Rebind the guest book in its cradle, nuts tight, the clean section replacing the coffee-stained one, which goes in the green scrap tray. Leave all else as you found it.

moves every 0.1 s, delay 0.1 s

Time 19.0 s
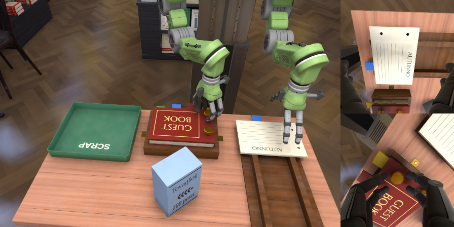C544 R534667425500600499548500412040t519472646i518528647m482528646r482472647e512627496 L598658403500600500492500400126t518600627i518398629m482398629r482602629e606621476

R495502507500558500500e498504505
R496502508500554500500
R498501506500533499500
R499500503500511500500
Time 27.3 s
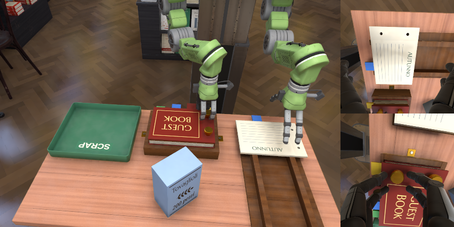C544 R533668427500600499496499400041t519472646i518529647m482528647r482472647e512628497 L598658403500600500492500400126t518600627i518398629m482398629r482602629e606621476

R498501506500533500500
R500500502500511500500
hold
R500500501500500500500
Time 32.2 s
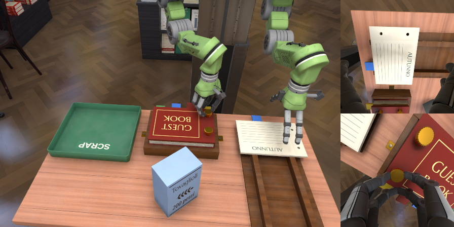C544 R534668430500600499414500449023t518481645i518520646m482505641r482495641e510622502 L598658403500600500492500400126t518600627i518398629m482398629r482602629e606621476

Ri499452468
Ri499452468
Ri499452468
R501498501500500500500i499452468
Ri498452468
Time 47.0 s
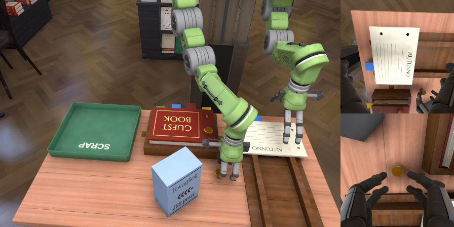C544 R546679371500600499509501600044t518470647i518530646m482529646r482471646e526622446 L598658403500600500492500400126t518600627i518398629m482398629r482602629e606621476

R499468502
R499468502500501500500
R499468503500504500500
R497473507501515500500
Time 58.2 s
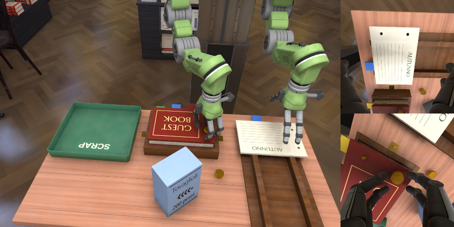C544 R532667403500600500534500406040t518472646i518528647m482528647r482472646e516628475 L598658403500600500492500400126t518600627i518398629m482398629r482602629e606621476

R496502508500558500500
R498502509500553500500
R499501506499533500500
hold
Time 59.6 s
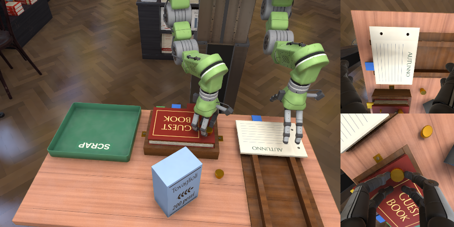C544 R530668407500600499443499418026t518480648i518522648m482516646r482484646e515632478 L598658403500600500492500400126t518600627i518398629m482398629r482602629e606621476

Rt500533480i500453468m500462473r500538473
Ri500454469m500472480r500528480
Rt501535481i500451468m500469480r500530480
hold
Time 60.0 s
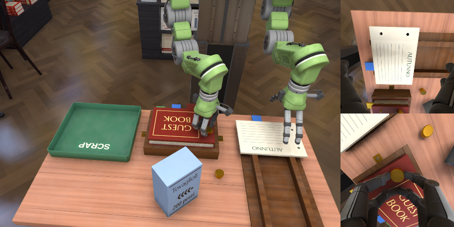C544 R530669407500600500443500418023t518481645i518520646m482505640r482495639e515632478 L598658403500600500492500400126t518600627i518398629m482398629r482602629e606621476

hold
R499499500500496499500
R498499497500476500500
R498499494500454500500m500470478r500531478
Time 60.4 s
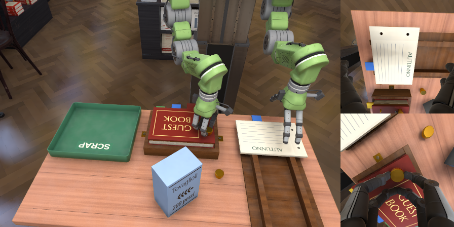C544 R530669406500600500449500414023t519481646i518520646m482504641r482495641e515632478 L598658403500600500492500400126t518600627i518398629m482398629r482602629e606621476

R499499492500444500500
R500499492500443500500
R502499492500443500500
R504499493500443500500
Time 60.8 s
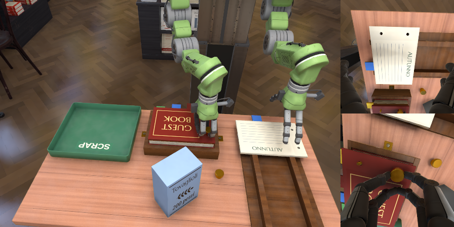C544 R530669403500600500529500404023t519481646i518520646m482504641r482495641e515628476 L598658403500600500492500400126t518600627i518398629m482398629r482602629e606621476

R506499495499443500500e502488496
R507499496499442500500
R508499498500442500500
R508499499500443500500
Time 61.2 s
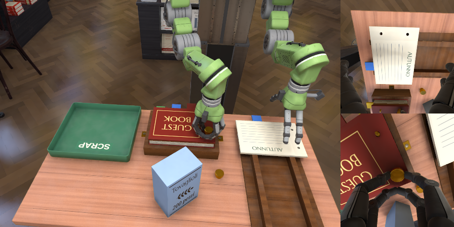C544 R532669400500600500592500461023t519481646i518520646m482504641r482495641e516623474 L598658403500600500492500400126t518600627i518398629m482398629r482602629e606621476

R508499501500443500500
R508499503500442500500
R507499505500442500500
R506499507499443500500
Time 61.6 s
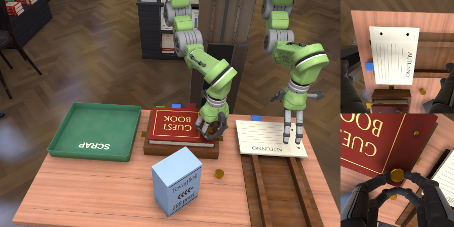C544 R536669400500600500589500546023t519482646i518520646m482504641r482495641e517620473 L598658403500600500492500400126t518600627i518398629m482398629r482602629e606621476

R505499508499443500500t499534481i501451468
R503499509500442500500i501451468
R501500510500442500500i501451468
R499499510500443500500i501451468
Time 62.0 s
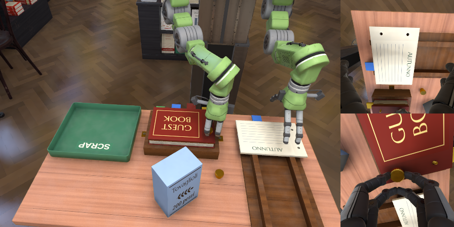C544 R539669403500600500522500598023t518482646i518520646m482504641r482495641e518617476 L599658403500600500492500400126t518600627i518398629m482398629r482602629e606621476

R497499509500443501500i501451468e498502507
R496500509499442501500i501451468e498505507
R494499509500442500500i501451468e497504507
R492499507500443500500i501451468e497503505
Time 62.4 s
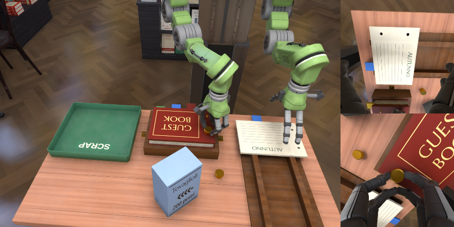C544 R538669407500600500439500579023t518481646i518520646m482504641r482495641e517616480 L598658403500600500492500400126t518600627i518398629m482398629r482602629e606621476

R491499505500443500500i501451468e497503505
R490499503500442500500i501451468e497501503
R490499501500442500500i501451468e497501502
R491499500499446500500t500527487i501461479m500476485r500525485e498499501
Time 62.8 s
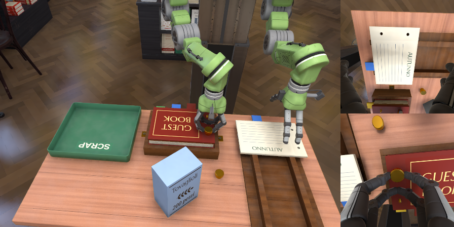C544 R534669408500600500400500504023t518481646i518520646m482504641r482495641e515617482 L598658403500600500492500400126t518600627i518398629m482398629r482602629e606621476

R494499500499467500500t500510497i501485495m500491496r500509496
R498500500500489500500t500499500i500500501m500500501r500500501
Rt500499500i500501500m500501500r500499500
Rt500499499i500502499m500501499r500499499
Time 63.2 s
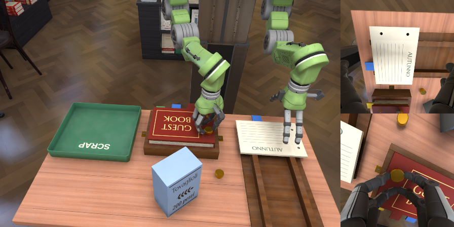C544 R532669408500600500407500464026t518479646i518521647m482506642r482493642e515617483 L598658403500600500492500400126t518600627i518398629m482398629r482602629e606621476

R500500501t500499499i500502499m500501499r500499499
Rt500495500i500505500m500508501r500492501
Rt500491500i500507500m500516503r500485503
Rt500492501i500505501m500517504r500484504
Rt500497500i500502500m500514503r500487503
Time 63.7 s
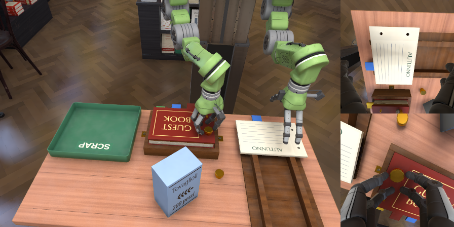C544 R532669408500600500407500464039t518472646i518527646m482516644r482483643e515617483 L598658403500600500492500400126t518600627i518398629m482398629r482602629e606621476

R500499501500504500500t500501500m500509502r500492502
R503497499500524500500t500502500
R506495496500546500500r500497501
R506495495500555500500
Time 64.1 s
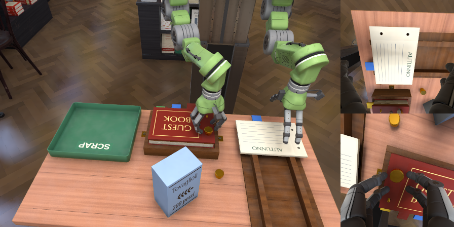C544 R533668407500600500401500489040t518472646i518528646m482527646r482473646e515617482 L598658403500600500492500400126t518600627i518398629m482398629r482602629e606621476

R504496495500557500500
R503498496500557500500
R502499497500557500500
R502499498500558500500
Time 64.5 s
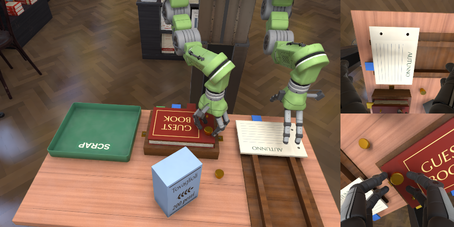C544 R535667405500600500427500569040t518472646i518528646m482527646r482472647e516621478 L598658403500600500492500400126t518600627i518398629m482398629r482602629e606621476

R501499499500558500500
R500500498500557500500
R500500497500557500500
R499499498500558500500
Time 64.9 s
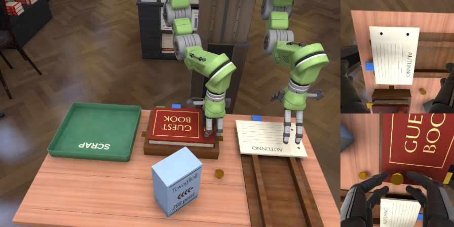C544 R536667404500600500506500600040t518472646i518528646m482527646r482472647e517625476 L598658403500600500492500400126t518600627i518398629m482398629r482602629e606621476

R499499498500558500500e500503496
R498500498500557500500e500500497
R497500499500557500500e499500497
R497499500500557500500e499499498
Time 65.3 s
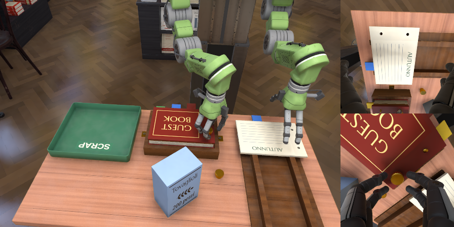C544 R535667402500600500581500559040t518472646i518528646m482527646r482472647e517627474 L598658403500600500492500400126t518600627i518398629m482398629r482602629e606621476

R496499500500557500500e499499498
R496500501500558500500e499500499
R496499501500558500500e499501500
R497499502499557500500e498500501
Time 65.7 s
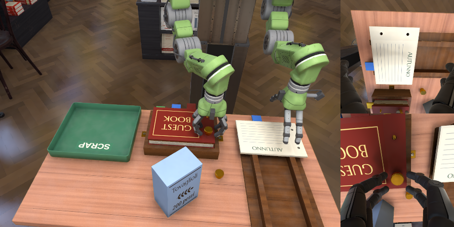C544 R534667402500600500597500476040t518472646i518528646m482527646r482472647e517627474 L598658403500600500492500400126t518600627i518398629m482398629r482602629e606621476

R497500503499557500500e498500502
R496500504500558499500e498500502
R496501504500558499500e498501501
R495501505500557500500e498502503
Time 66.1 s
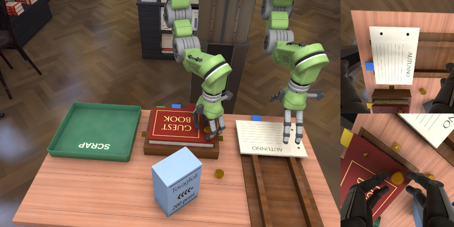C544 R532667403500600500543500410040t518472646i518528646m482527646r482472647e516627475 L598658403500600500492500400126t518600627i518398629m482398629r482602629e606621476

R495502506500557500500e498504505
R496502508500558500500
R498502509500554500500
R499501506500533500500
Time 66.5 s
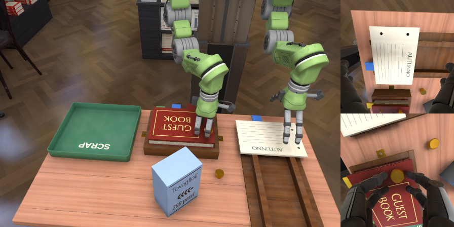C544 R530668406500600500459500409040t518472646i518528646m482528646r482472647e515629477 L598658403500600500492500400126t518600627i518398629m482398629r482602629e606621476

R500500503500511500500
hold
hold
hold
hold
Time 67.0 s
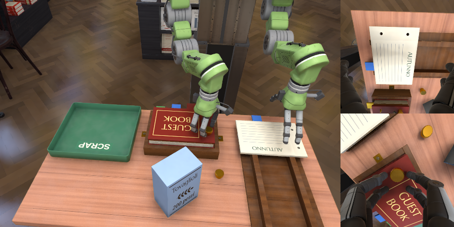C544 R530668407500600500443500418040t518472646i518528646m482528646r482472647e515631478 L598658403500600500492500400126t518600627i518398629m482398629r482602629e606621476

Rt500505500i500495500m500495500r500505500
Rt500510500i500489500m500490500r500511500
Rt500511500i500489500m500489500r500512500
Rt500511500i500489500m500489500r500511500
Rt500507497i500487495m500489496r500511495
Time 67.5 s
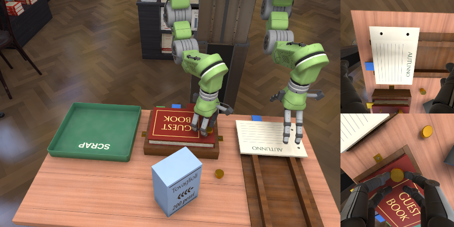C544 R530668407500600500443500418026t518479647i518522647m482519646r482482647e515631478 L598658403500600500492500400126t518600627i518398629m482398629r482602629e606621476

Rt500520489i500468483m500473485r500527484
Rt500532480i500454468m500462472r500538471
Rt500533481i500454469m500469477r500531477
Rt500535480i500453469m500469479r500530480
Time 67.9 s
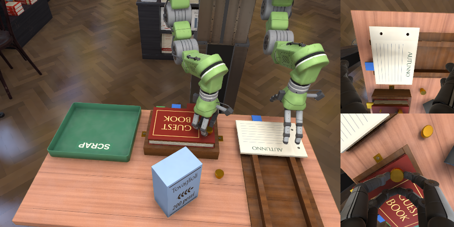C544 R530669407500600500443500418023t518481645i518519646m482505640r482496639e515631478 L598658403500600500492500400126t518600627i518398629m482398629r482602629e606621476

Rm500470480
R500499501
hold
R499500499500487500500
R497500495500464500500
R497500493500448500500
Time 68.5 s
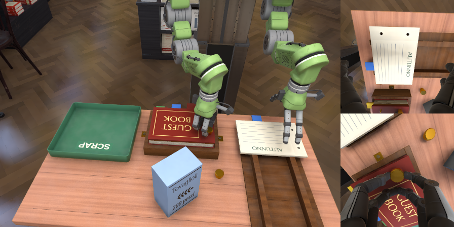C544 R530669406500600500456500410023t518481645i518519646m482505641r482496640e515631478 L598658403500600500492500400126t518600627i518398629m482398629r482602629e606621476

R499500492500443500500
R501500492500443500500
R503499493499443500500
R505499494499443500500
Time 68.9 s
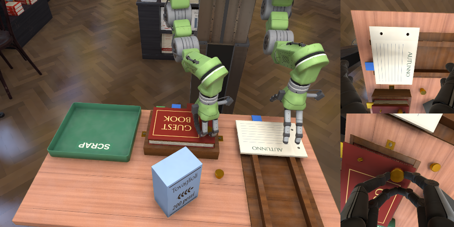C544 R530669402500600500539500408023t518481645i518519646m482505641r482496640e515627475 L598658403500600500492500400126t518600627i518398629m482398629r482602629e606621476

R506500495500442500500
R507500496500442500500
R508499498500443500500
R509499500499443500500
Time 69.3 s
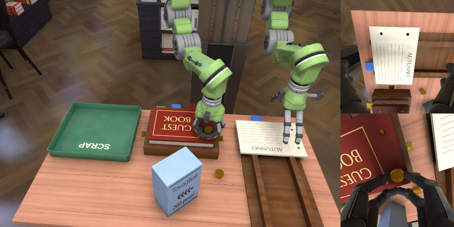C544 R533669400500600500596500471023t518481645i518520646m482505641r482496640e516623473 L598658403500600500492500400126t518600627i518398629m482398629r482602629e606621476

R509499502499442500500
R508499504500442500500
R507500506500443500500
R506499507500443500500
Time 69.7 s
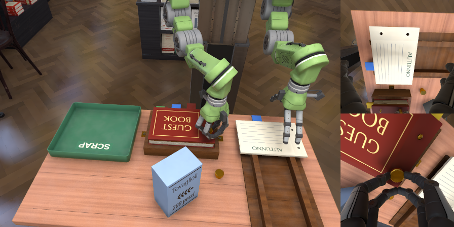C544 R537669400500600500583500556023t518481645i518520646m482505641r482496640e517620474 L598658403500600500492500400126t518600627i518398629m482398629r482602629e606621476

R504499508500443500500
R502499509499443500500
R500499510499442500500
R499500510500442500500e498498507
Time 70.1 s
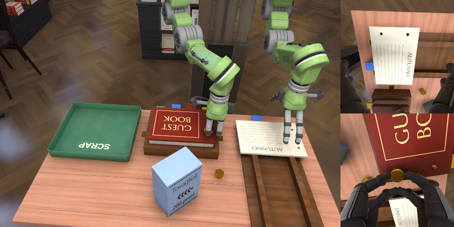C544 R539668403500600500511500599023t518481645i518519646m482505641r482496640e518616477 L599658403500600500492500400126t518600627i518398629m482398629r482602629e606621476

R497500509500443500500e498502507
R495499509500443500500e497503507
R493500508500442500500e497504506
R492500506500442500500e497504505
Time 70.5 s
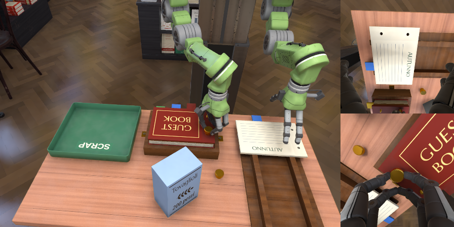C544 R537668407500600500431500572023t518481645i518519646m482505641r482496640e517616480 L598658403500600500492500400126t518600627i518398629m482398629r482602629e606621476

R491499504500442500500e497501504
R491500502500443500500e498501502
R491500500499443500500e498500501
R493499500499455500500t500519492i500473488m500483491r500517491e498503500 Le500499500
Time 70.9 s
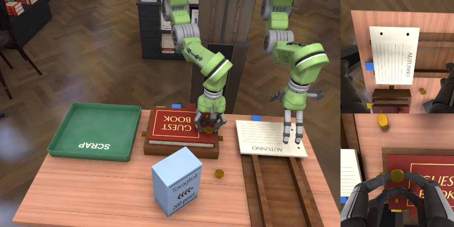C544 R534668408500600500400500494023t518481645i518520646m482505641r482496640e515617482 L598658403500600500492500400126t518600627i518398629m482398629r482602629e606621476

R496499500500478500500t500499500i500499500m500499500r500501500
Ri500501500m500501500r500499500
Rt500499500i500501500
R500500501t500499499i500501499m500501499r500499499
Rt500498500i500502500m500502500r500498500
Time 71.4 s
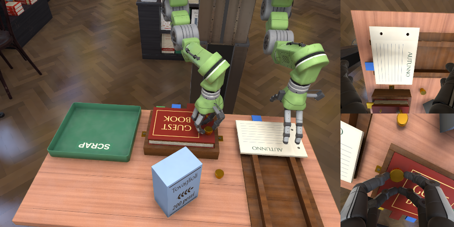C544 R532668408500600500407500464028t518478646i518522646m482508642r482493641e515618482 L598658403500600500492500400126t518600627i518398629m482398629r482602629e606621476

Rt500493500i500507500m500513503r500486503
Rt500492501i500507501m500516504r500483505
Rt500495501i500505501m500516504r500483505
Rt500500501r500489503
R502498500500512500500m500506501r500494501
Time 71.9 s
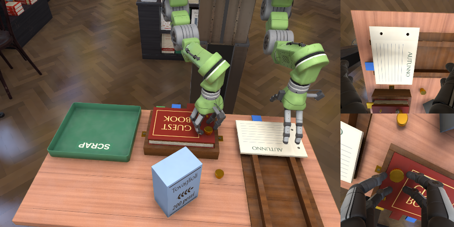C544 R532668408500600500407500464042t518471646i518528647m482522645r482479645e515618482 L598658403500600500492500400126t518600627i518398629m482398629r482602629e606621476

R505496498500535500500m500503501
R506495496500550500500m500502501
R505496495500554500500
R504497495500555500500m500501500r500499500
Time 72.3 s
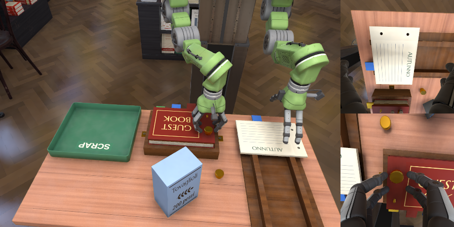C544 R534667407500600500400500508040t518472647i518529647m482527646r482473646e516620480 L598658403500600500492500400126t518600627i518398629m482398629r482602629e606621476

R503498497500555500500
R502499499500555500500
R501500499500555500500
R501499498500555500500
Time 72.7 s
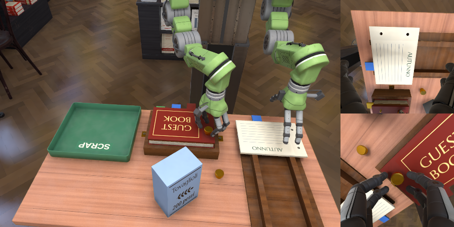C544 R535667405500600500440500580040t518472647i518529647m482528647r482472646e517623477 L598658403500600500492500400126t518600627i518398629m482398629r482602629e606621476

R501499498500555500500
R500500498500555500500e501503497
R499500498500555500500
R498499498500555500500e500500497
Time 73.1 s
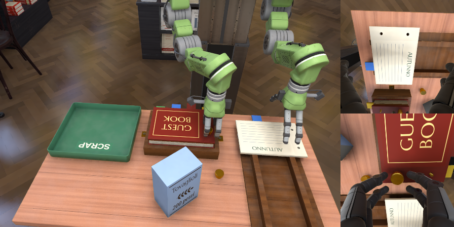C544 R536667404500600500519500598040t518472647i518529647m482528647r482472646e517626475 L598658403500600500492500400126t518600627i518398629m482398629r482602629e606621476

R498499498500555499500
R497500499500554499500e499501497
R497500500500554500500e499499498
R497499500500555500500e499499499
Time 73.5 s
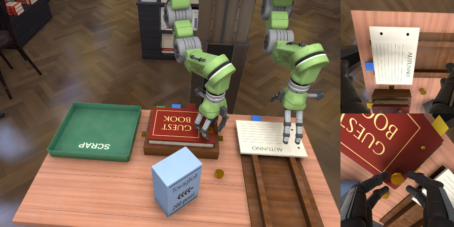C544 R535667402500600500585500552040t518472647i518529647m482528647r482472646e517627474 L598658403500600500492500400126t518600627i518398629m482398629r482602629e606621476

R496499501500556500500e499500499
R496499501500555500500e499500499
R497500502500555500500e499500500
R496500502500555500500e499501501
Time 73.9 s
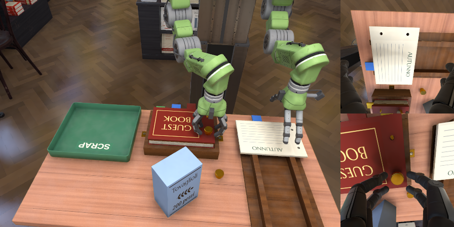C544 R533666402500600500596500471040t518472647i518529647m482528647r482472646e517627474 L598658403500600500492500400126t518600627i518398629m482398629r482602629e606621476

R496500502500555500500e498501501
R495501503500555500500e498501502
R494502504500555500500e497501503
R494502506500555500500e497503505
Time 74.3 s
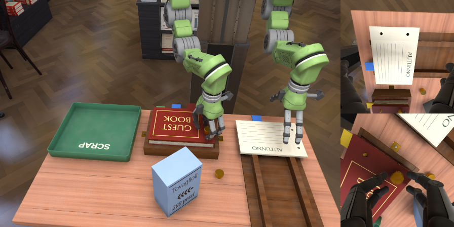C544 R532667403500600500543500410040t518472647i518529647m482528647r482472646e516627475 L598658403500600500492500400126t518600627i518398629m482398629r482602629e606621476

R495502508500555500500e498505506
R497501507500542500500
R499501504500520500500
hold
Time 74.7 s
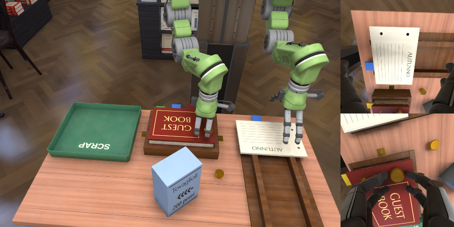C544 R530668405500600500468500405040t518472647i518529647m482528647r482472646e515629477 L598658403500600500492500400126t518600627i518398629m482398629r482602629e606621476

R500499501
hold
hold
Rt500506500i500494500m500495500r500505500
Rt500512500i500488500m500489500r500510500
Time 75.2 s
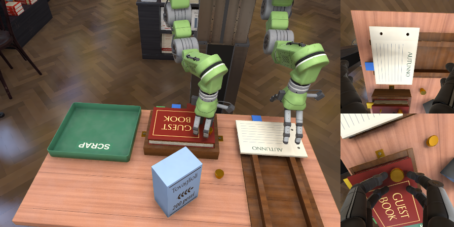C544 R530668405500600500464500407040t518472647i518529647m482528647r482472646e515629477 L598658403500600500492500400126t518600627i518398629m482398629r482602629e606621476

Rt500512500i500487500m500488500r500511500
Rt500502500i500489500m500488500r500511500
Rt500513494i500481492m500485493r500515494
Rt500527486i500464479m500470482r500530483
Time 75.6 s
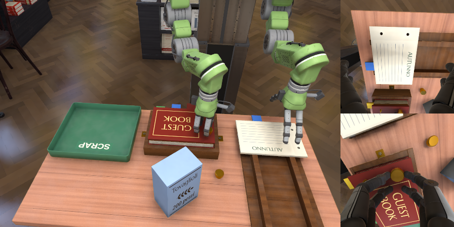C544 R530668405500600500465500407027t518479648i518521648m482516647r482484646e515629477 L598658403500600500492500400126t518600627i518398629m482398629r482602629e606621476

Rt500537478i500452466m500462471r500539471
Ri500454468m500471479r500529479
Rt501537478i500452467m500471480r500530479
R499499501t501537479m500471481r500530480
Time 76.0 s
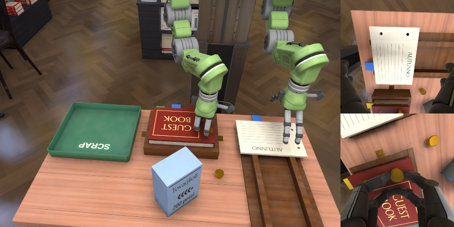C544 R530668406500600500465500406023t518481646i518520646m482504639r482495640e515629477 L598658403500600500492500400126t518600627i518398629m482398629r482602629e606621476

hold
R500500501
R500500499499489500500
R499500496500467500500
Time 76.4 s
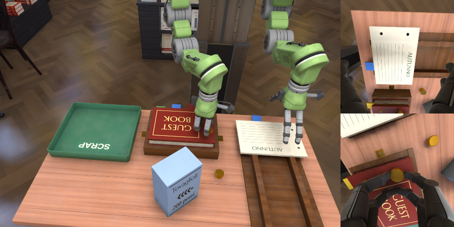C544 R530668405500600500467500406023t519481646i518520646m482504640r482495641e515630477 L598658403500600500492500400126t518600627i518398629m482398629r482602629e606621476

R499500493500451500500
R501500492500447500500
R503500493500447500500
R504500494500447500500
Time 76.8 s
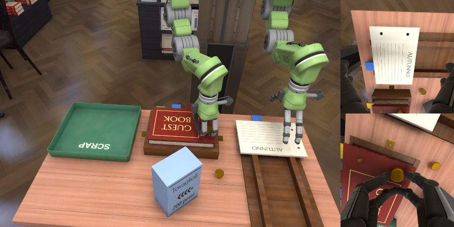C544 R530668402500600500536500407023t519481646i518520646m482504640r482495641e515627475 L598658403500600500492500400126t518600627i518398629m482398629r482602629e606621476

R506500495499446500500
R507500496499446500500e502489498 Le500501499
R508499498500447500500
R508500500500447500500
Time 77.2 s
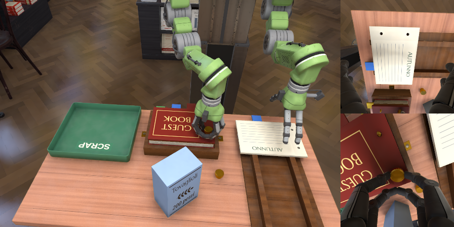C544 R532668400500600500593500463023t519481646i518520646m482504640r482495641e516622474 L598658403500600500492500400126t518600627i518398629m482398629r482602629e606621476

R508500501500446500500
R508500503500446500500
R506499504499459500500
R502497503499481500500
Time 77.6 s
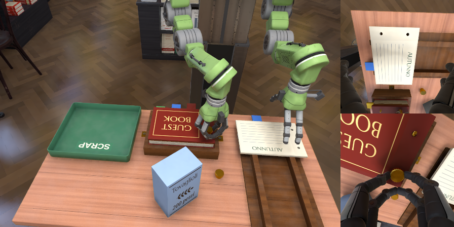C544 R536668400500600500592500540023t519481646i518520646m482504640r482495641e517618473 L598658403500600500492500400126t518600627i518398629m482398629r482602629e606621476

R500496502
R500495501500500500500i501451466m500471479
Ri501451466
R499496500t499536479i501451466
